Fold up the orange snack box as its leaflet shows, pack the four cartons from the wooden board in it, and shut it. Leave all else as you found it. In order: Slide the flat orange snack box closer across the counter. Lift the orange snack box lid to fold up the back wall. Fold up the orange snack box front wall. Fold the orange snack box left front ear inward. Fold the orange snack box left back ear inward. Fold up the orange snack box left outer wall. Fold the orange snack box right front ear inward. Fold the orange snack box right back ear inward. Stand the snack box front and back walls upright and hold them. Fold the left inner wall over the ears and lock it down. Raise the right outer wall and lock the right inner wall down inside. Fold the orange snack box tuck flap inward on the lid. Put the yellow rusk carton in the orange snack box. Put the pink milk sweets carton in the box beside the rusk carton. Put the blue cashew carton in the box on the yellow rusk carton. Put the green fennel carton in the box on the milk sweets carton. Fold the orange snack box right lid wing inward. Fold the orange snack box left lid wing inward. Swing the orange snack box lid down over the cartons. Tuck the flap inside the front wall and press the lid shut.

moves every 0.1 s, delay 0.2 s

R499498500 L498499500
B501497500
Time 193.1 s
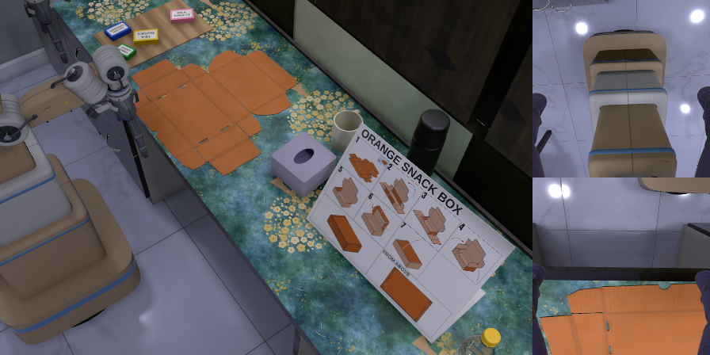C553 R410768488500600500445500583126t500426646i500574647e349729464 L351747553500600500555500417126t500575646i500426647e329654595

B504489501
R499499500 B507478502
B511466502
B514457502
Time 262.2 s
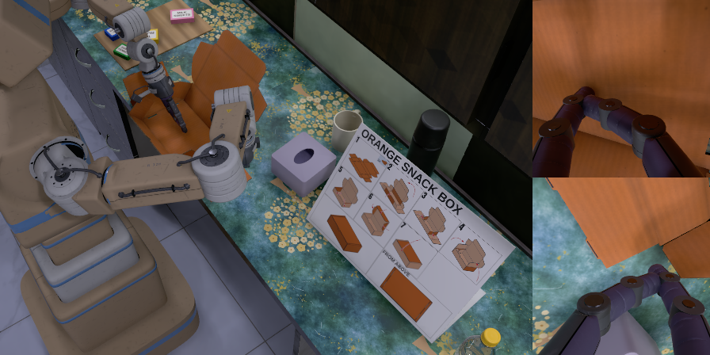C553 R485788478501598521487479597000t500525637i500533657e474707413 L432798526531591472450541577000t500475637i500468657e370722580

R486510536501488499500t500507494i500487499 Lt500493495i500534492
R483505525501497499500t500507494 Li500535492
R489501509500508499500 Lt500492493i500532494
R498498502500496500500t500507494e500498504 Lt500495495
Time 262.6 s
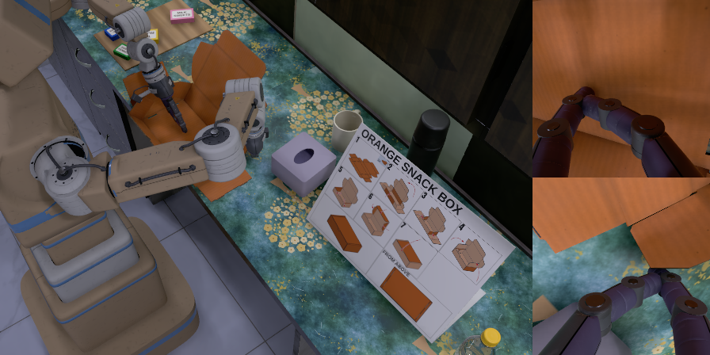C553 R486793494500598521479479596000t500526637i500533656e473711429 L432798526531591472450541577000t500474637i500468656e370722579

R504499502500475500500t500508493e497494509
R508499504500465500500t500509492 Lt500495494
R508497502500466500500t500507494 Lt500494494i500532495
R500490495501477500500i500485498
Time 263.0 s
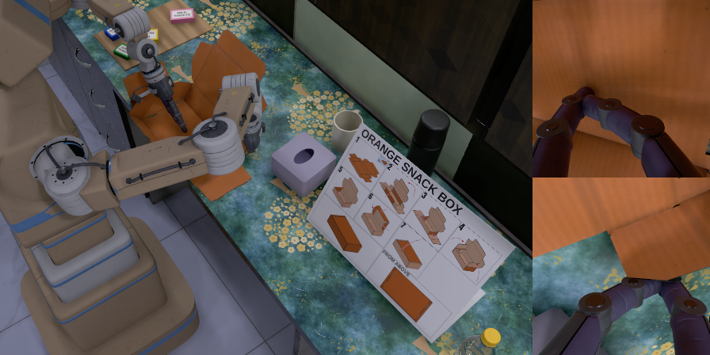C553 R486794495497598521463480591000t500526636i500533656e472709432 L432798526532591472450541577000t500475637i500468656e370722580

R489485486t500506495 Lt500494495i500536493
R480482484i500486498 Lt500492493i500533494
R475482490501500500500t500505495i500486499 Li500535493
R473484499t500507494 Lt500494495i500532493
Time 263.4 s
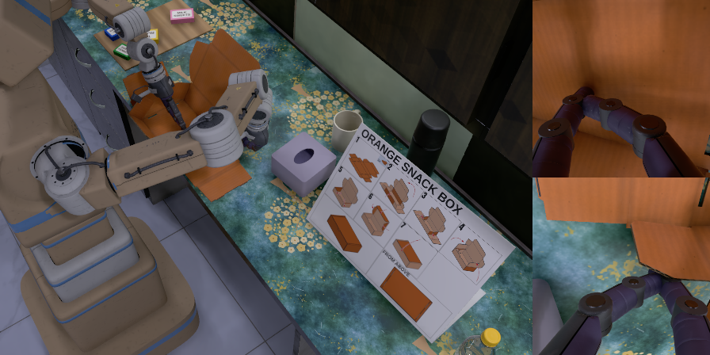C553 R486791493491598520441479578000t500526637i500533656e472707430 L432798526531591472450541577000t500475637i500467657e370722580

R473487506500500501500t500506495 Lt500493495i500535493
R475491513t500506494 Li500532493
R478495518501500501500i500487500 Lt500492494i500535492
R482498522t500507493 Lt500494494i500532494
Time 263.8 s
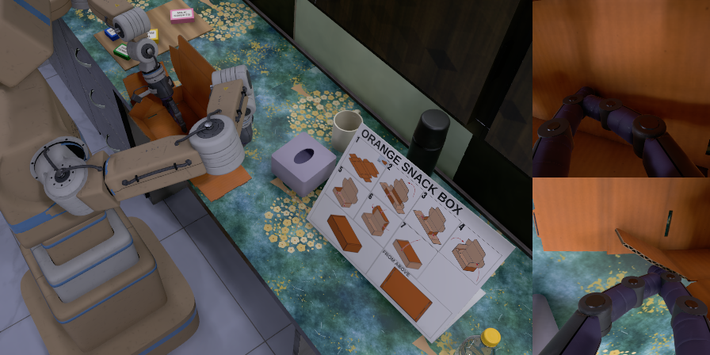C553 R475784492491598521441478578000t500526637i500532656e472703427 L432798526531591472450541577000t500475637i500468656e370722580

R487501523 Li500536493
R493505521500500501500i500487499
R498507518501500501500t500508493 Li500533494
R501506514t500506494i500485498 Li500535493
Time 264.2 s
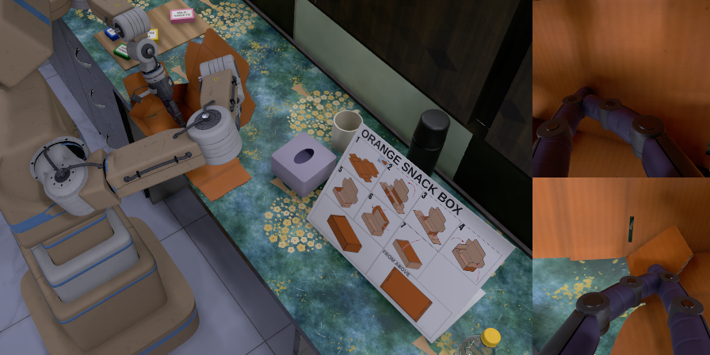C553 R469784500491597521441477578000t500525637i500532657e471704432 L432798526531591472450541577000t500475637i500468656e370722579

R502506511t500507494i500487499 Li500532494
R502503507t500508494 Lt500492493i500533494
R501501503i500484498 Li500535493
Rt500506495i500487498 Lt500494495i500532493
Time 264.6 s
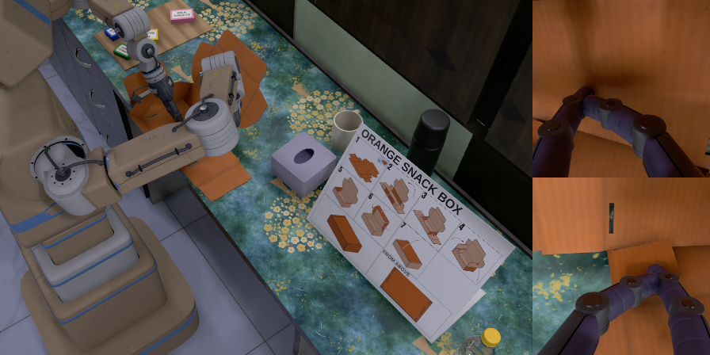C553 R469787506490597522441476577000t500524637i500531656e469706438 L432798526531591472450541577000t500475637i500468657e370722580

Rt500506495 Lt500493495i500533493
Rt500508493i500487499 Li500535492
Rt500506495 Lt500492494i500532493
R499499499 Lt500494495i500532494
R499499498t500505495 Lt500493493
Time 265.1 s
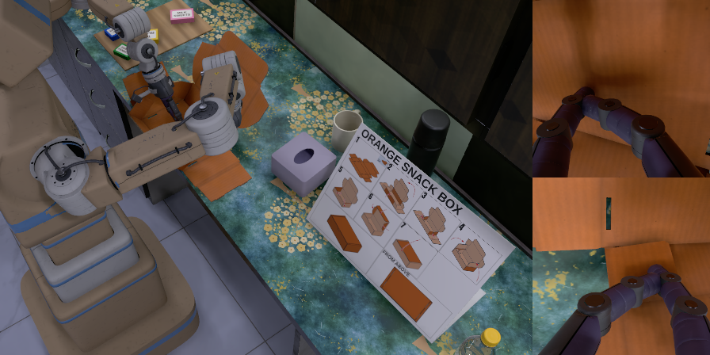C553 R469787507490597522441476577000t500526637i500533656e469706439 L432798526531591472450541577000t500474637i500467656e370722579

Rt500505494i500486500 Lt500495495
R500499499
Ri500486499e498497503
Rt500507495i500485498
Rt500509493i500486498
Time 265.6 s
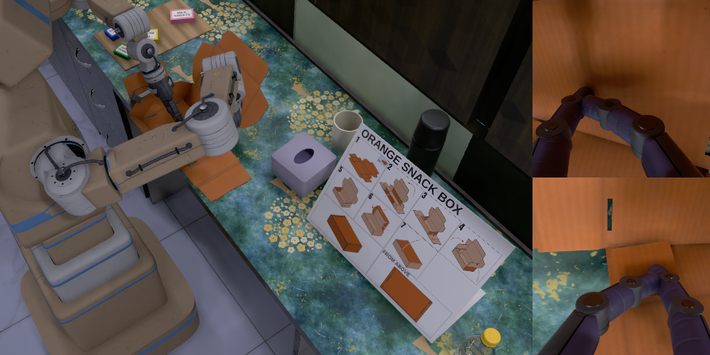C553 R469787507490597522441476577000t500524637i500533657e469706439 L432798526531591472450541577000t500474637i500467656e370722579

Ri500488498
Ri500487498
Rt500510492
Rt500506495
Lt500494496i500533493
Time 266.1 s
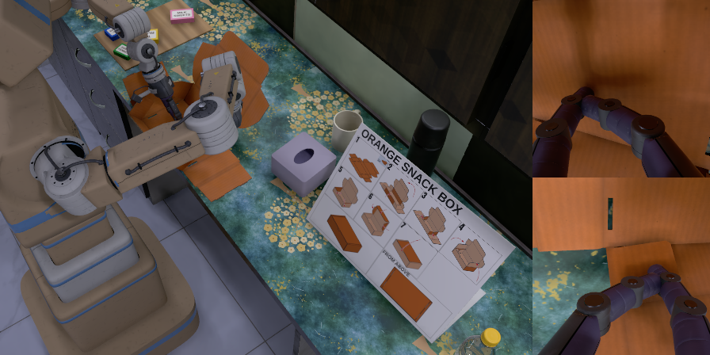C553 R469787507490597522441476577000t500526636i500533656e469706439 L432798526531591472450541577000t500474637i500467656e370722579

Rt500507495i500486499
R498496492t500507494 Li500533494
R496491482t500506495 Lt500495495
R500488475t500506494i500486500
R506490472 Li500537493
R513496472 Lt500495495
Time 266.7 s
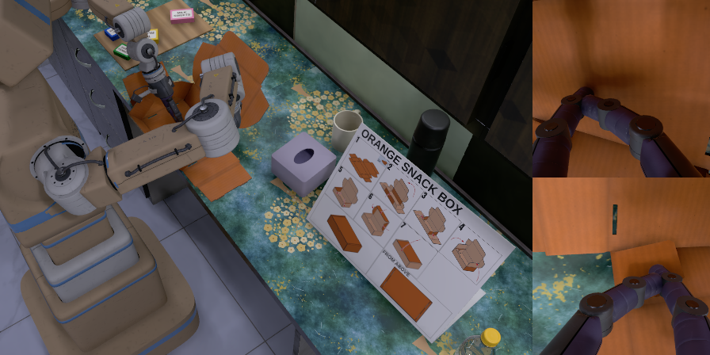C553 R469785502490597522441476577000t500527636i500533656e471704432 L432798526531591472450541577000t500474637i500467656e370722579

R518500475500500501500i500483498 Lt500494494
R516496475500506508500i500485498 Lt500494494i500533495
R509489474499515517500t500507494i500484498 Li500535493
R502488476499522523500i500487499 Li500532494
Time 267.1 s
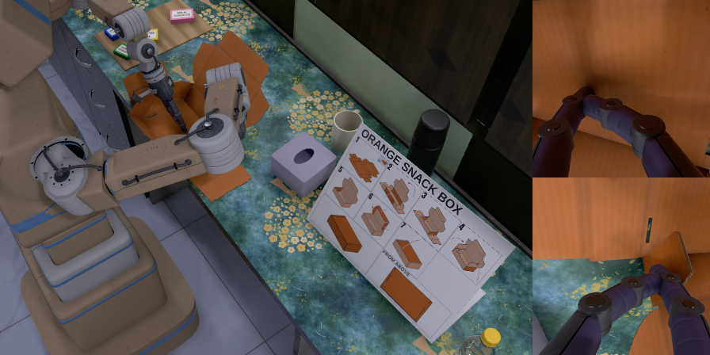C553 R474784493490597523442476577000t500526637i500533657e473704425 L432798526532591472450541577000t500475637i500468657e370722580

R498492481499525527500 Lt500491493i500534493
R496497485499526528500t500506494 Li500532494
R495499488499526528500i500482498 Lt500493495i500534493
R494500488499526528500t500505495 Lt500493494i500532493
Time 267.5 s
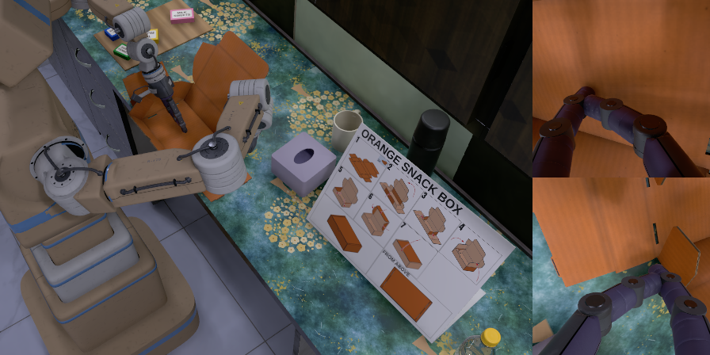C553 R475780482465589529480462591000t500526637i500533656e475709413 L432798526532591472450541577000t500475637i500468657e370722580

R494501489499525528500i500486499 Lt500492493i500534492
R493502490499525528500t500506495i500487499 Lt500494495i500532493
R493503490499526528500t500508494e495527469 Lt500493494
R492503491500526528500e491528463 Lt500493493i500532494
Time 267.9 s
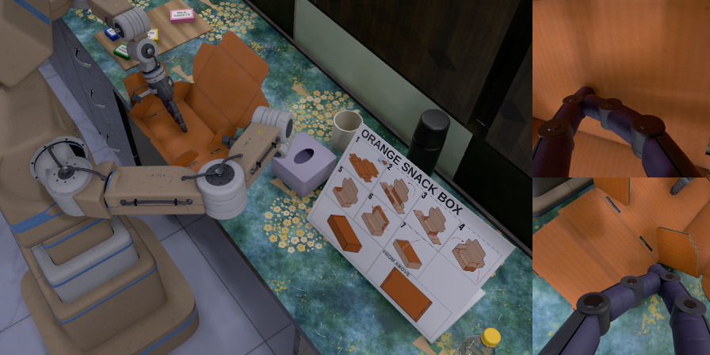C553 R473780478446571545530467589000t500525637i500532656e475720403 L432798526532591472450541577000t500475637i500468656e370722580

R491503491500526528500t500506495 Li500532495
R492503492500523524500t500506494
R494502493500519520500t500507493i500486499 Li500533494
R496501496500512513500 Lt500492493i500532494
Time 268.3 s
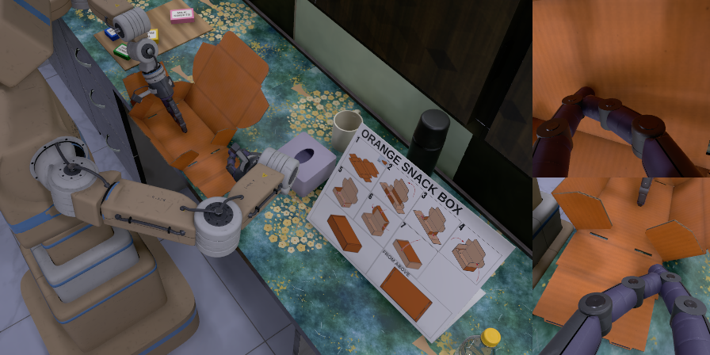C553 R470781475442551563566485573000t500526637i500533656e472728391 L432798526531591472450541577000t500475637i500468656e370722580

Rt500507494 Li500535493
Li500532494
Lt500490491i500535493
Rt500506495 Lt500493495i500532493
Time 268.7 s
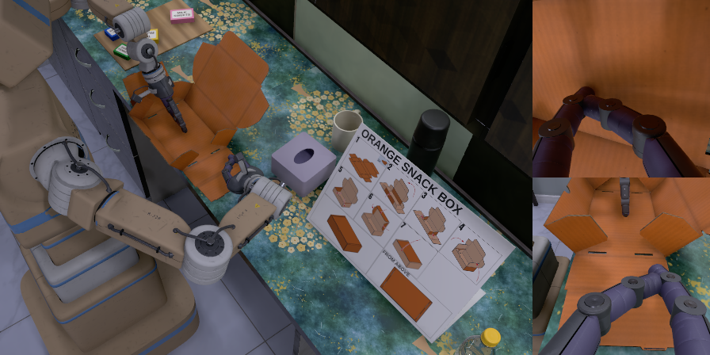C553 R469781474445540573580500560000t500526636i500533656e467734382 L432798526531591472450541577000t500475637i500468657e370722580

Rt500507494 Li500535492
Lt500492494i500532493
R498499501t500506495i500486498 Lt500494495i500536492
Lt500494494i500533494
Rt500507495 Li500532494
Rt500507494 Li500532495
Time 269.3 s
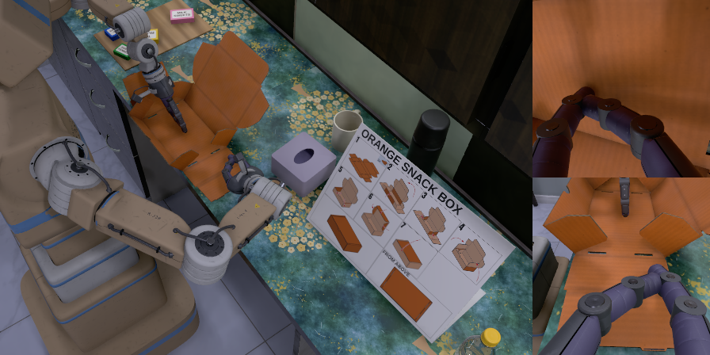C553 R469782474445540573580500560000t500526637i500533656e467734382 L432798526531591472450541577000t500475637i500468656e370722580

hold
Rt500503496i500491500 Li500536493
Rt500484509i500509501 Li500532494
Rt500449520i500540493 Li500534493
Rt500416514i500561479 Lt500492494i500532494
Rt500402491i500560470 Lt500493495i500535493
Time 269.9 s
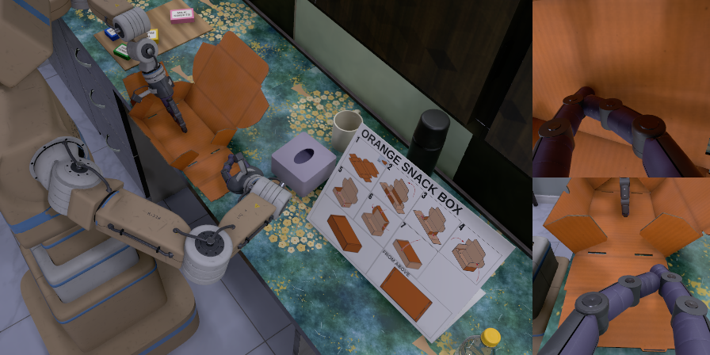C553 R469782474445540573580500560020t500508647i500545656e467734382 L432798526531591472450541577000t500475637i500468657e370722580

Rt500421474i500538476
Lt500492493i500532494
Rt500478484 Lt500494494i500534493
Lt500492492i500532494
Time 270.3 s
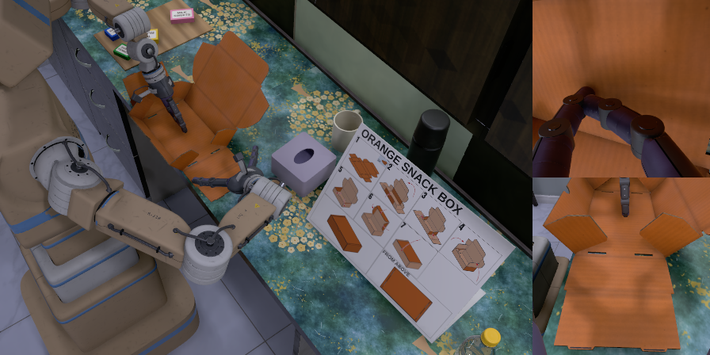C553 R469782474445540573580500560126t500409637i500601630e467734382 L432798526531591472450541577000t500475638i500468657e370722580

Rt500497496i500499500 Lt500494494i500535494
Ri500499501 Li500534493
Rt500501499 Li500532494
Li500534493
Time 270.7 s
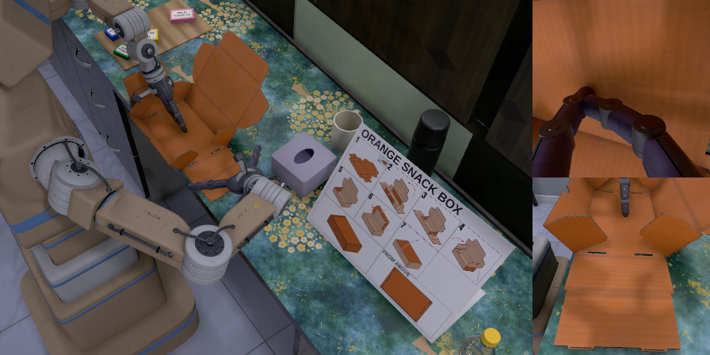C553 R469782474445540573580500560126t500396627i500603628e467734382 L432798526531591472450541577000t500475637i500468657e370722580

Rt500501500 Lt500493494i500532494
R498500502 Lt500492494i500534493
R492505510 Lt500491493i500532493
R487511518t500501500i500499500 Lt500493495i500534492
R484515522 Lt500493494i500532493
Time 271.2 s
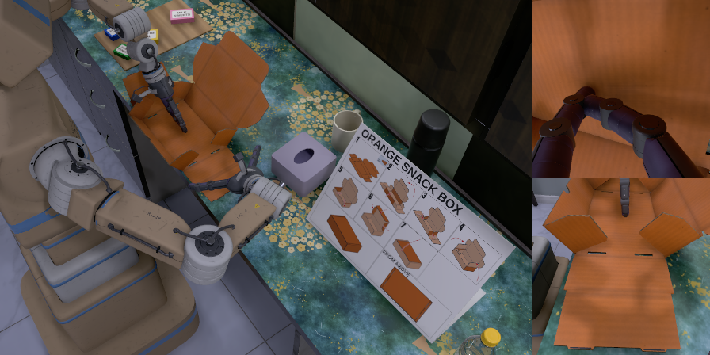C553 R468782474445540574580500560126t500398626i500603628e467735383 L432798526531591472450541577000t500475637i500468657e370722580

R483516523 Lt500492493
R479521528 Lt500494494i500532494
R477524532 Li500532495
R479521530
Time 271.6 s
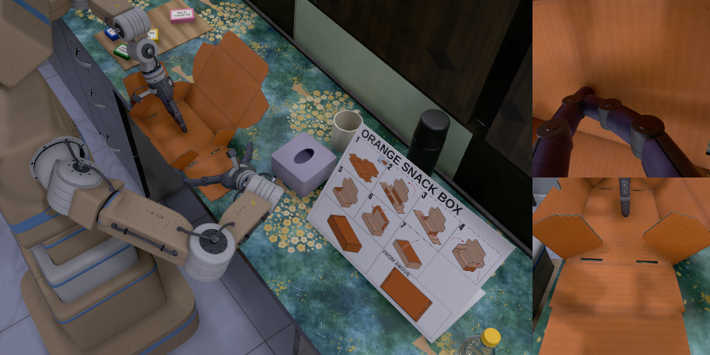C553 R463788482445540573580500560126t500399626i500602629e468740386 L432798526531591472450541577000t500475637i500468656e370722580

R481514526 Li500536493
R484506521 Li500532494
R485502518t500505504i500494504 Lt500492493i500535493
R491498510 Lt500492494i500532494
